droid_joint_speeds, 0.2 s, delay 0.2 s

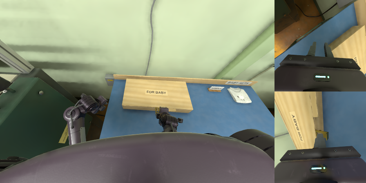R joints -44 -3 -14 128 29 -48 -104, 339 -200 127, 54 -9 -84, -83 14 -55, 0. L joints -13 -2 13 119 -62 -80 -85, 422 208 163, 37 -7 -93, 64 -70 31, 28. Torso joints 887. Base. Head -6 57. Camera 121 -6 784, 54 -5 -84, -10 -100 0

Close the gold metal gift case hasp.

[0.09, -0.02, -0.02, -0.06, 0.10, -0.13, -0.06, 1.00, 0.00, 0.00, 0.00, 0.01, 0.00, 0.00, 0.00, 0.75, 0.000, 0.000, 0.000, 0.00, 0.00, 0.00]
